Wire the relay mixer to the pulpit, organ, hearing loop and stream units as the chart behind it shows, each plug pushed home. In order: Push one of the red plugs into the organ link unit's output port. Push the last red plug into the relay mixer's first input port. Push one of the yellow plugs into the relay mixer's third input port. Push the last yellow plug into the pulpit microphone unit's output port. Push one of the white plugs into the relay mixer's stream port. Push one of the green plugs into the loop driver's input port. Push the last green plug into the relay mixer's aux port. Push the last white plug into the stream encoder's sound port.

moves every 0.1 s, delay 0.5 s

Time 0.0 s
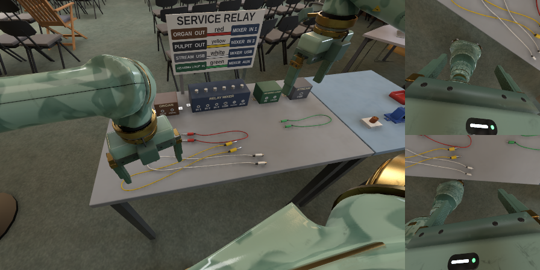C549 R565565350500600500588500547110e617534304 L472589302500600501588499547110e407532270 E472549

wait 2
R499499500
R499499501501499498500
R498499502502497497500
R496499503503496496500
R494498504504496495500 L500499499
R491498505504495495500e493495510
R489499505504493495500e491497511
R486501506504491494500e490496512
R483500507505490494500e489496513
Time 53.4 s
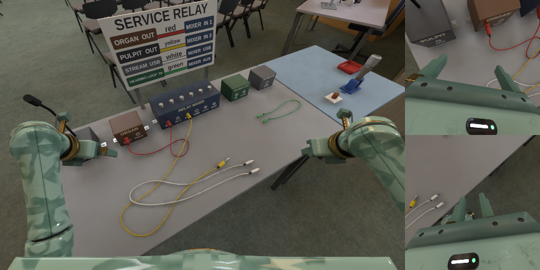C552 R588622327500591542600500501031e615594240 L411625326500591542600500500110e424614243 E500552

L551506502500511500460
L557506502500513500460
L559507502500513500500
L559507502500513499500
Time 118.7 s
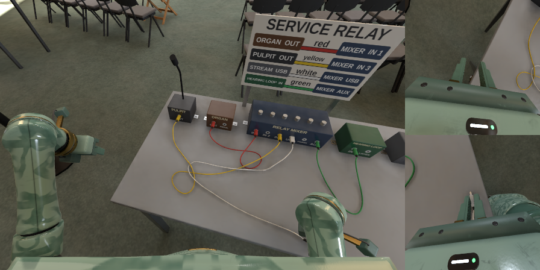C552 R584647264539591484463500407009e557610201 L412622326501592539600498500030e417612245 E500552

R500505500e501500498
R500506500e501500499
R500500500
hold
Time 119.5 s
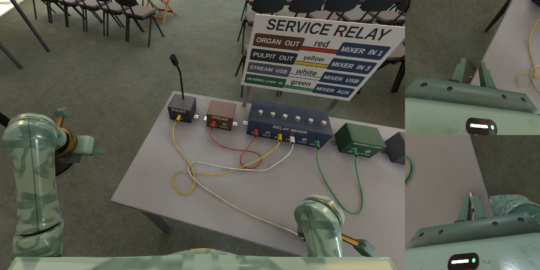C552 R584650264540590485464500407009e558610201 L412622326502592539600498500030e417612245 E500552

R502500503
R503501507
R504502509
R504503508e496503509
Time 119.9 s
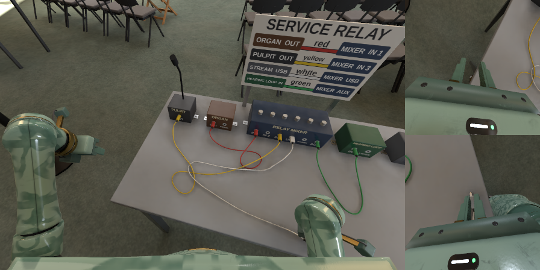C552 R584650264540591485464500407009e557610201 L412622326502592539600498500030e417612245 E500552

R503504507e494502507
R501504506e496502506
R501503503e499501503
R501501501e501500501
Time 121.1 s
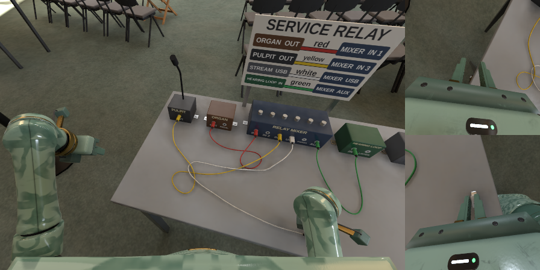C552 R586652269540591484464500407011e558612206 L412622326501592539600498500030e417612245 E500552

hold
hold
hold
R501501501
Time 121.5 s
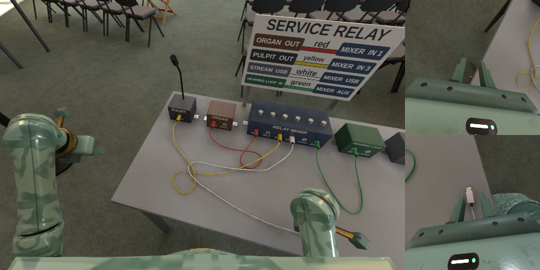C552 R582649267540591485464500407034e554611204 L412622326501592539600498500030e417612245 E500552

R502503502500501500500
R502504503501502500500
R502504503501502500500
R502504502
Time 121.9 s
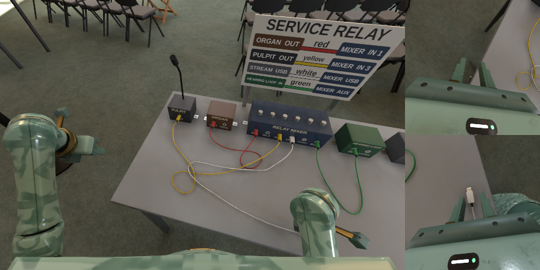C552 R582649267540591485464500407034e554611205 L412622326502592539600498500030e417612245 E500552

R502505501
R501505500
R500505500
R500506500
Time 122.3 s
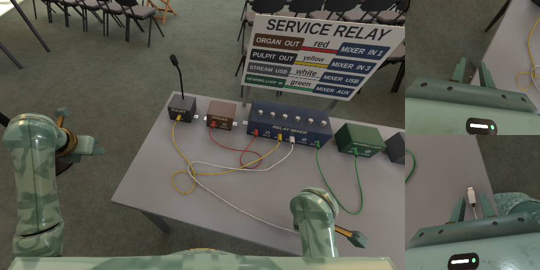C552 R583651268539591484462500407034e555612206 L412622326502592539600498500030e417612245 E500552

R500506499
R500505499
R500505500e497500500
R500500500e500500500
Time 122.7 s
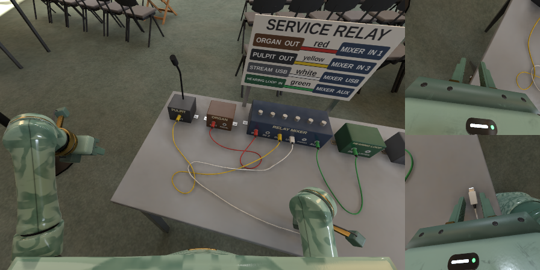C552 R583653269539591484462500407034e556612206 L412622326501592539600498500030e417612245 E500552

hold
hold
hold
hold
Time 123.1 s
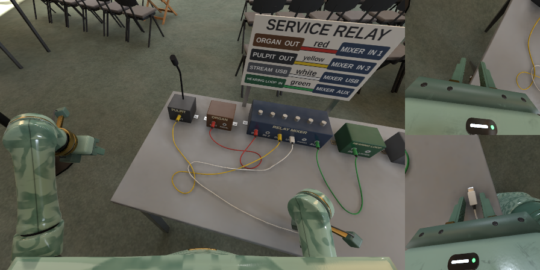C552 R584655269540590484462500407034e556612206 L412622327502592539600498500030e417612245 E500552

hold
R500500500500500500467
hold
R500499500e494500501
hold
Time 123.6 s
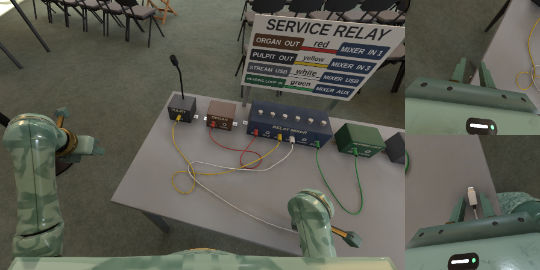C552 R583655269539591484462500407034e557612205 L412622326502592539600498500030e417612245 E500552

hold
hold
hold
hold
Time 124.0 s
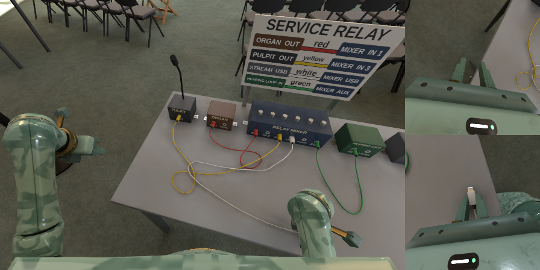C552 R583654269539591484462500407016e556612205 L412622326501592539600498500030e417612245 E500552

hold
Re513500500
Re524500500
R501499500e526500500
R500492499e513500502
R500482500499500500500e495502504
R500473500e478503507
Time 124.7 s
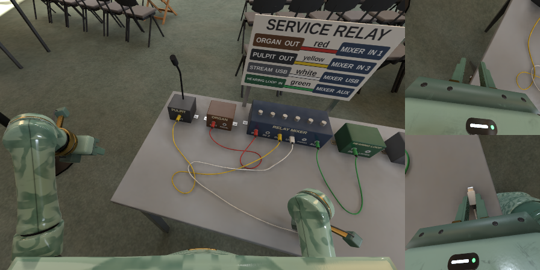C552 R583654269539591484462501407016e558612205 L412622326502592539600498500030e417612245 E500552

R500469500e471503509
R500478500e480502508
hold
hold
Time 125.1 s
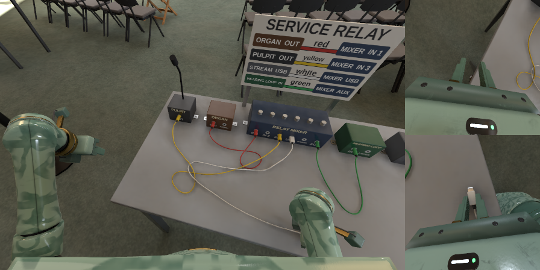C552 R583651269539591484462500407016e563612206 L412622326501592539600498500030e417612245 E500552

R500500500
hold
hold
hold
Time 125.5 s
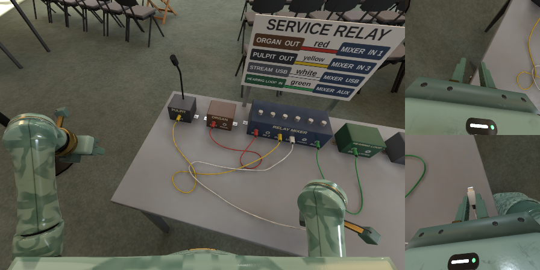C552 R583642269539590484462500407016e555613209 L412622326501592539600498500030e417612245 E500552

B499496500
B497487500
B494477500
B492468500
B490462499
B490459499
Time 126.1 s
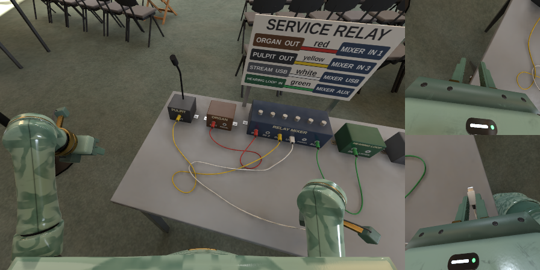C552 R584642269540590484462500407016e556613208 L412622326502592539600498500030e418612245 E500552

B490458500
B490461500
B491466500
B493473500
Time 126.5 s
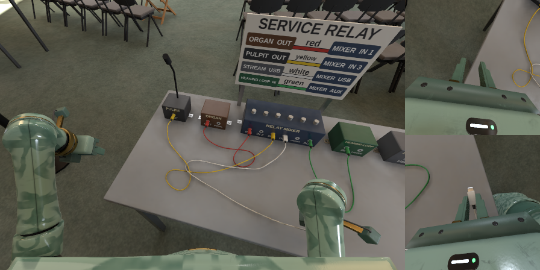C552 R583642269540590484462500407016e557613208 L412622326502592539600498500030e419612245 E500552

B496483500
B498493499
hold
hold
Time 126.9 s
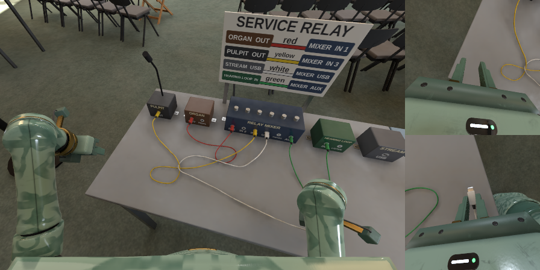C552 R583642269539590484462500407016e554613209 L411621326501592539600499500030e416612245 E500552

hold
hold
hold
hold
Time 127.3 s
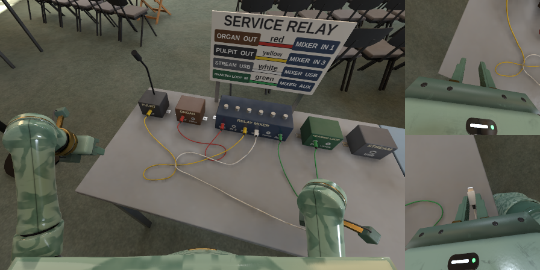C552 R583642269539590484462500407016e555613209 L412622326501592539600499500030e417612245 E500552

R511499507500493500500e512501502
R525499515500485500500e527502504
R537499523500478500500e542501505
R545499528500472500500e560495503
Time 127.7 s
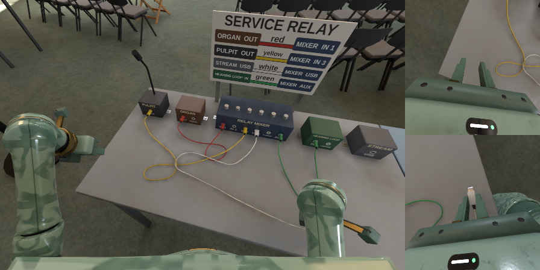C552 R583642269539590484462500407016e555613209 L412622326501592539600498500030e417612245 E500552

R551499532500469500500e581483501
R552498533500467501500e591469500
R552498533500467501500
R553498534500466501500
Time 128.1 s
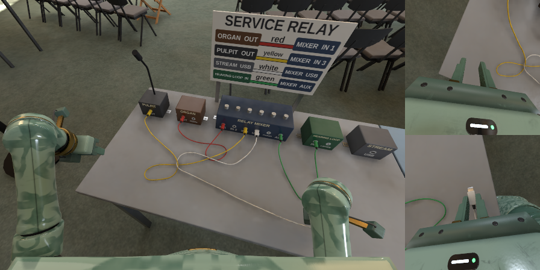C552 R590642273541590490477500403016e565613210 L412622326502592539600498500030e417612245 E500552

R552498534500466501500
R550498533500467501500
R550498534500467500500
R550499535500467500500
